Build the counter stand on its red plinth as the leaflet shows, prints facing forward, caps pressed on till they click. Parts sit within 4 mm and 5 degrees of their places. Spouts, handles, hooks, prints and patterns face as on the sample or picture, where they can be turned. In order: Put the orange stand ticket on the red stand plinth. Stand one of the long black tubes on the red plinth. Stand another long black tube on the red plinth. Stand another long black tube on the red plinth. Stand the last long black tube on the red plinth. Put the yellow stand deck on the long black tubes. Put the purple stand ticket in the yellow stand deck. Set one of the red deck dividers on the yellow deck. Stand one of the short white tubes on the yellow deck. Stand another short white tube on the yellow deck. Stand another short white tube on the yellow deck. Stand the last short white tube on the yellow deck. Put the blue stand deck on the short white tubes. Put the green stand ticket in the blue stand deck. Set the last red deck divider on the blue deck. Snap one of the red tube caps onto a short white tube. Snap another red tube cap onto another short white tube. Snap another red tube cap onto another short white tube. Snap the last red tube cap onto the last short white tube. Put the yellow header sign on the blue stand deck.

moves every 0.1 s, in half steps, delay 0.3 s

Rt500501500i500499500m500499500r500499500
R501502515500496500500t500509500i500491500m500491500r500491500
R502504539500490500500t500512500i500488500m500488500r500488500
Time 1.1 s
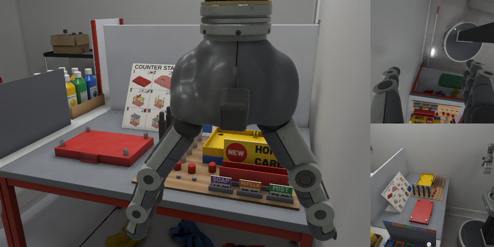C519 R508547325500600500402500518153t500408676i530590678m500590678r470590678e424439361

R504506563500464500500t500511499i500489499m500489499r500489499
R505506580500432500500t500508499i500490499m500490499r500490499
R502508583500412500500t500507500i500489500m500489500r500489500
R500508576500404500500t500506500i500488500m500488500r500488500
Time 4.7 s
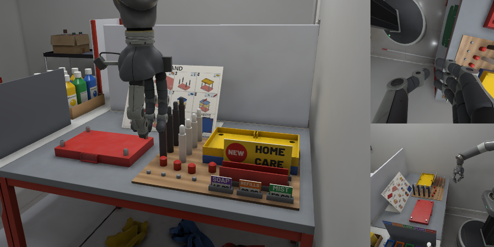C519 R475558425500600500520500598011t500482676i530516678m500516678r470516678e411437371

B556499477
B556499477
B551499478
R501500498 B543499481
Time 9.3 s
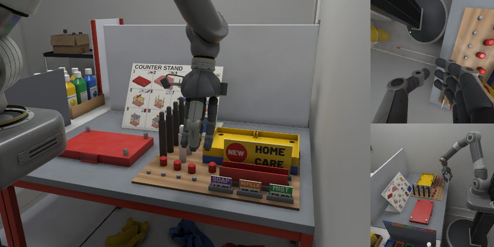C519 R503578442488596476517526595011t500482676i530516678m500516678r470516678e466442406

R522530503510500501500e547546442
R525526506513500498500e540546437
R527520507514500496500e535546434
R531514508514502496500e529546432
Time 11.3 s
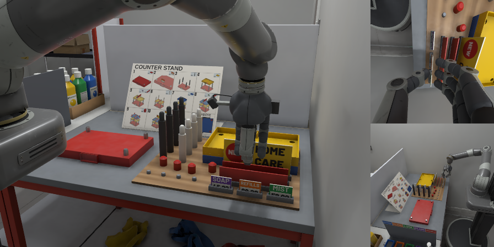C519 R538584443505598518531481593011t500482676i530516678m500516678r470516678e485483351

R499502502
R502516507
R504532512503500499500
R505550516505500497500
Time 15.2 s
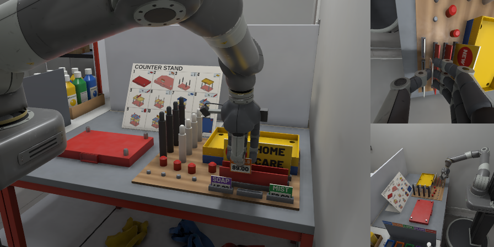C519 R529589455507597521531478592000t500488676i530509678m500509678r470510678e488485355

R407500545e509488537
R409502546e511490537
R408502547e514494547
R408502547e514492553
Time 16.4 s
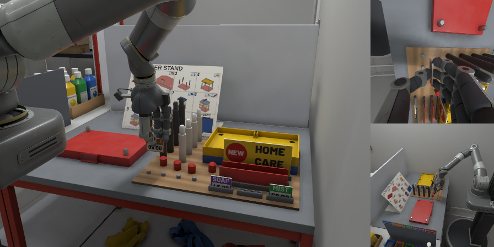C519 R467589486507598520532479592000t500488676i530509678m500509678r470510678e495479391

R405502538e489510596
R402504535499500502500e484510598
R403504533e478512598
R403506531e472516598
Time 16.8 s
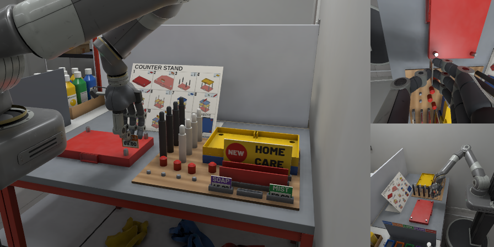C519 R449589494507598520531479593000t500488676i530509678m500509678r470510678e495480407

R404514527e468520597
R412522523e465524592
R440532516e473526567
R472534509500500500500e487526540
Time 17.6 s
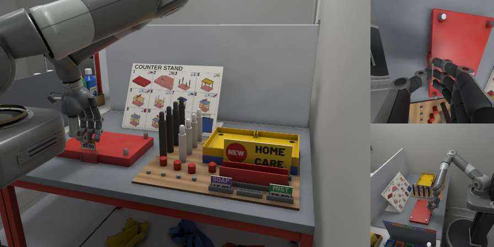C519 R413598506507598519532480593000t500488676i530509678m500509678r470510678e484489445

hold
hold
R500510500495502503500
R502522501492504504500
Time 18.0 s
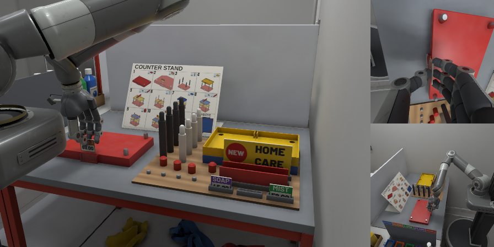C519 R413598506506598519531480593000t500488676i530509678m500509678r470510678e485489445

R502528501
R500528500
R501526498
R500522500
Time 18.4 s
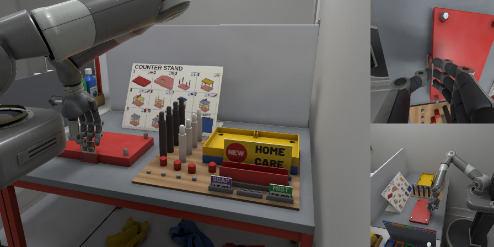C519 R413601506505599516533484593000t500488676i530509678m500509678r470510678e485492446

R500514500
hold
hold
Rt500507497i500497499m500496499r500497499
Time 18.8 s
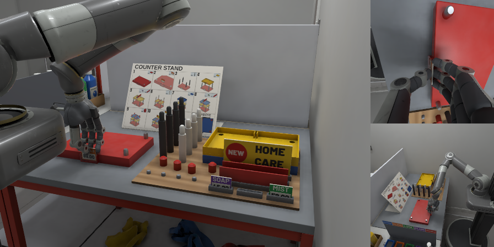C519 R413606506505599516533484593000t500488676i530509678m500509678r470510678e485494448

Rt500499500i500499500m500499500r500499500
Rt500498500i500501500m500501500r500501500
Rt500498500i500503500m500503500r500503500
Rt500497500i500504500m500504500r500504500
Rt500496500i500504500m500505500r500504500
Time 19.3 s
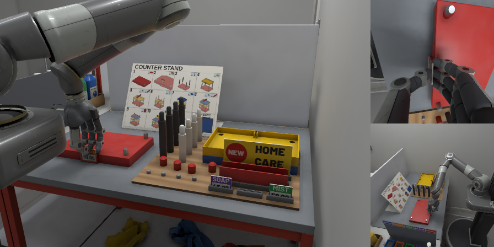C519 R413606506505599516533483593000t500487676i530509678m500509678r470510678e485494448

Rm500505500
Rt500499500i500502500
Rm500501500
Ri500502500m500501500
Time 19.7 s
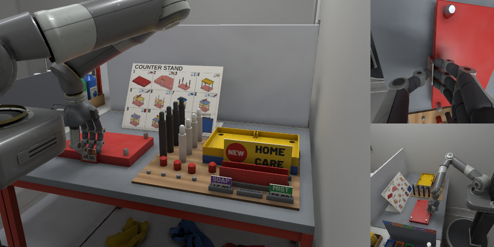C519 R413607506505599516533483593007t500483676i530513678m500513678r470514678e485494448

R500492500
R500480500t500499500r500501500
R500472500i500501500e504486489
R501472498e504490489
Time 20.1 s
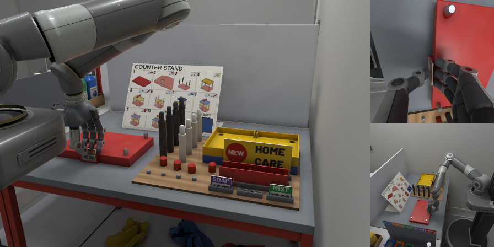C519 R413606506505599516533483593010t500483676i530515678m500516678r470515678e485494448

R500478500
hold
hold
hold
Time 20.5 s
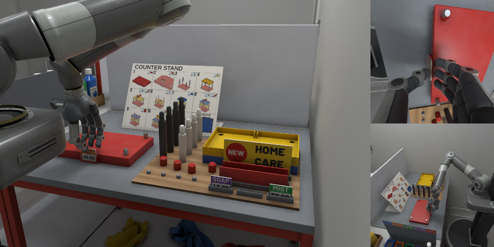C519 R413601506505599516533483593011t500482676i530516678m500516678r470516678e485491446

hold
hold
hold
Rt500499500i500502500m500501500r500502501
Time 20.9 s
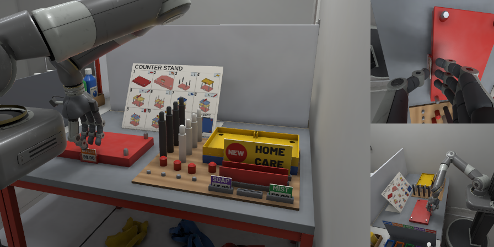C519 R413600506505599516533483593011t500482676i530516678m500516678r470516678e485491446

Rt500488505i500519505m500513504r500519506
Rt500465508i500557505m500537507r500554505
Rt500444504i500586491m500559503r500582492
Rt500440496i500583475m500559496r500584475
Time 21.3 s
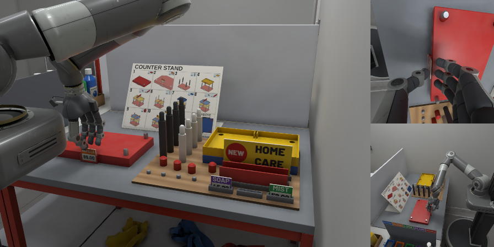C519 R413600506505599516533483593012t500482676i530516678m500516678r470516678e485491446

Rt500457493i500552475m500539493r500555475
Rt500477494
Rt500488496i500510492r500511491
Rr500505496
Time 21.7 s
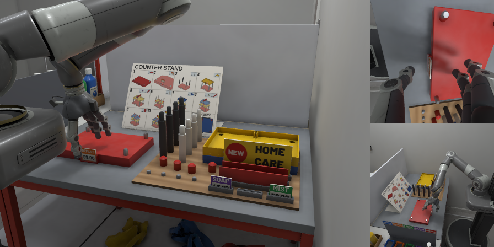C519 R413600506505599516533483593132t500425681i530608669m500580682r470607670e485491446

R503494499t500501498m500496499
R515478501499504502500t500510499m500489499
R527460503499512502500t500510499m500489499
R537454502497522503500t500510499m500489499
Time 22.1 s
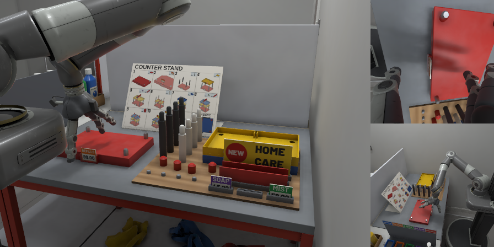C519 R413600506505599516533483593153t500409677i530624658m500590679r470625657e485491445

R540456501497530503500t500508500m500488500
R539462503497536503500t500507500m500487500
R539466503497536503500t500507500m500487501e515496469
R539468503499536504500t500507499m500487500e516496465
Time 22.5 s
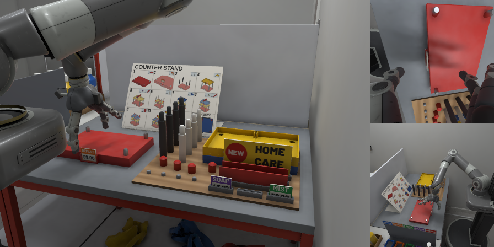C519 R420591506505599514545485588130t500421676i530624657m500575678r470625657e488485438

R540468501499536504500t500507499m500488500e508490471
R541468503497534503500t500508500m500488500e506488475
R541470503497534503500t500509500m500488500e503490478
R542472501497536501500t500510500m500488500e504490476
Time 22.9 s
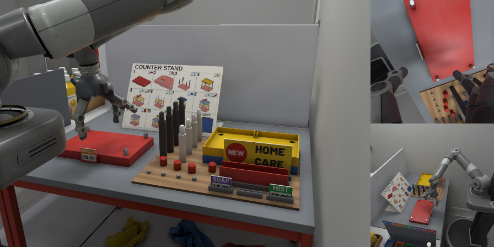C519 R429584506505599511568488572106t500430676i530624657m500558678r470625657e490484430

R542472501497536501500t500510500m500488500
R542472501497534501500t500510500m500488500
R544474502497534501500t500510500m500488500
R544476502497536501500t500509500m500488500
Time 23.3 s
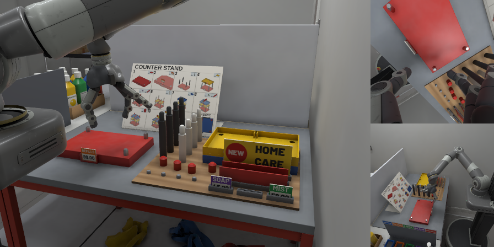C519 R438577507506600508586491551082t500439676i530624657m500544678r470625657e491482425

R546476503498536499500t500512500m500489500e504494482
R546478503498534499500t500512500m500495500
R546482501498534499500t500512500m500496500
R548484501498536499500t500512500
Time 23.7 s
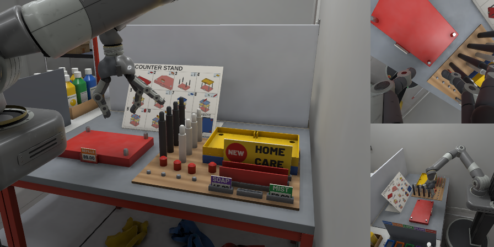C519 R448571507506600504596493525056t500450676i530624657m500529678r470625657e492479420

R548484501498536499500t500512500
R550486502498534499500t500512500
R552486501498534499500t500508498i500498502m500487496r500498501e504500489
R561490499498534499500t500503500i500500499m500499500r500500499e504502487
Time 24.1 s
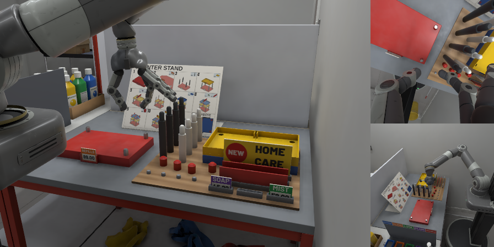C519 R457567507507600502600493502039t500462676i530624657m500525678r470625657e492478418

R565498501499530497500t500507498i500499500m500491497r500499501e504502489
R548516501501516498500t500502501i500502498m500506502r500502499
R527528501500506500500i500503497
R513518500t500499501i500503497
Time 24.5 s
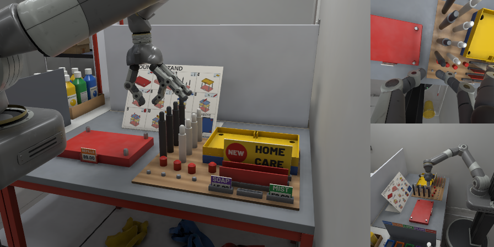C519 R471565507507600498596493472023t500473675i530622659m500519677r470623658e492478415

Ri500505496
R500500500501498498500i500505496m500501500
hold
hold
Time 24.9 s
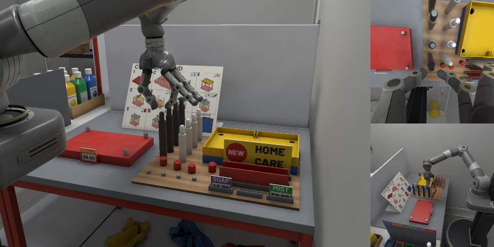C519 R477568507507600498594493467025t500475676i530620661m500523678r470624658e493480414

R500504500
R500520500
R500538500
R500546500
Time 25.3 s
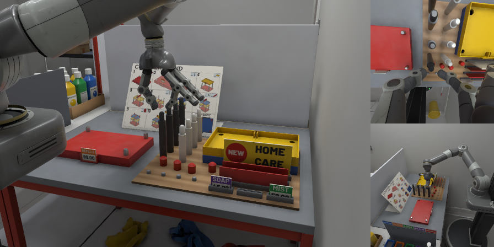C519 R477568507507600498594492468026t500475676i530625657m500523678r470624658e493480414

R500540500e509526505
R500524500
hold
hold
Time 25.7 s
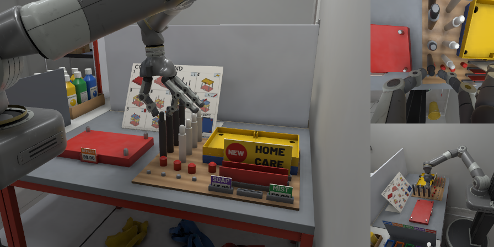C519 R477577507507600498594492468026t500475676i530625657m500523678r470624658e495484416

hold
Rt500505500m500495500
hold
Rt500505500m500495500
Rt500505500m500495500
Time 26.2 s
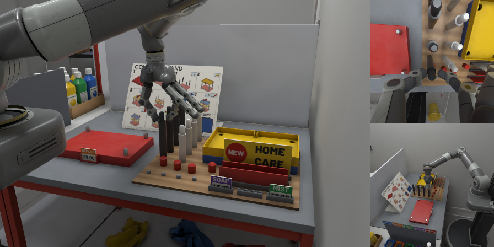C519 R477579507507600498594492468025t500475676i530625657m500523678r470624658e495485416

Rt500505500m500494500
Rt500503499i500499501m500495498
Rt500508496i500496503m500487494r500498502
Rt500513494i500493506m500480490r500494505
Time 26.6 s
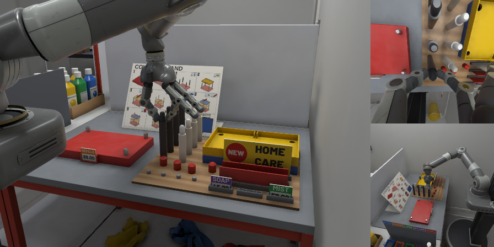C519 R477579507507600498594492468014t500480677i530625657m500518679r470624658e495485416

R500490500t500514494i500493506m500479490r500490508
R500474500t500514494i500492506m500479491
R494460500i500492506r500492506
R482450503i500492506r500492505
R458452507i500492505r500492505e487478513
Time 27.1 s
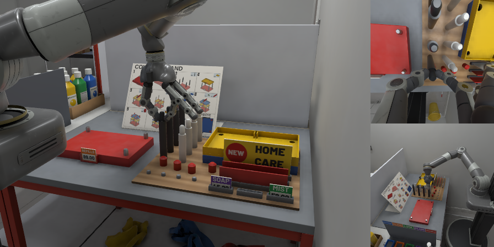C519 R477577507507600498594493468012t500481675i530618663m500516677r470616664e495484415

R428462514i500492505r500493504e487484527
R410474516r500492504e483486539
R404480516i500494503r500493504e480490546
R402484516r500494503e479494550
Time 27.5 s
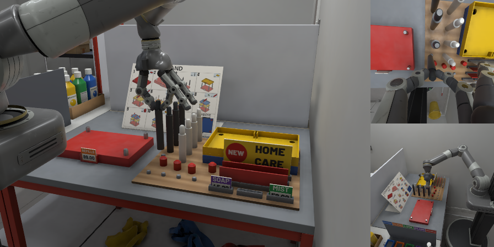C519 R472568508507600498594492468012t500481675i530609669m500516677r470608670e493479416

R402486516i500496502r500495502e478496552
R402488516i500495502e475496555
R402488516r500497501e472498558
R402488516499500502500e470500559
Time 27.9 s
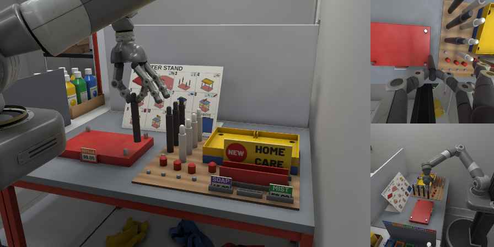C519 R449563512508600498594492468012t500481675i530601674m500516677r470599675e487476429

R404490516i500497501e465500560
R404490516e461500561
R401490518e457498559
R401490518e454502561
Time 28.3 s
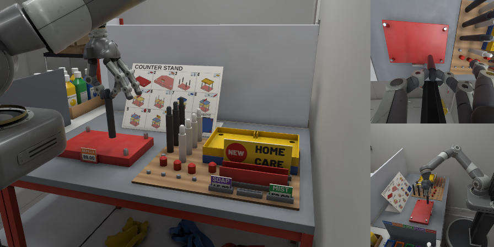C519 R427560516507600497594492468012t500481675i530596676m500516677r470595676e480476442

R404492516e451504559
R404498516e447506558
R406506515e445512558
R424518513
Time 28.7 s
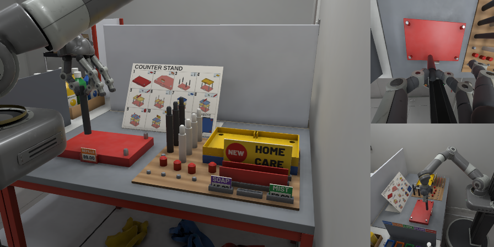C519 R405558520507600497594492468012t500481675i530594676m500516677r470595676e469476456

R456528506
R484524503
R497512501
hold
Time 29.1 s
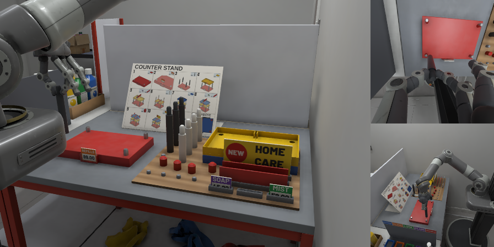C519 R386561523508600497594492468012t500481675i530594676m500516677r470595676e459478467

hold
hold
hold
R501514498
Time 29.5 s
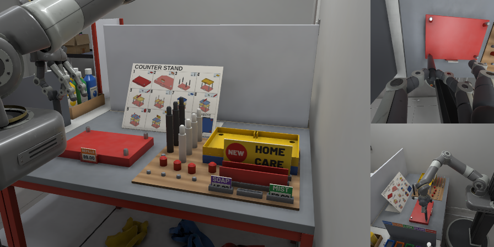C519 R385563523507600497594492468012t500481675i530594676m500516677r470595676e459479467

R501528498501500503500
R502536501
R503536499e506524508
R499534497e506524508
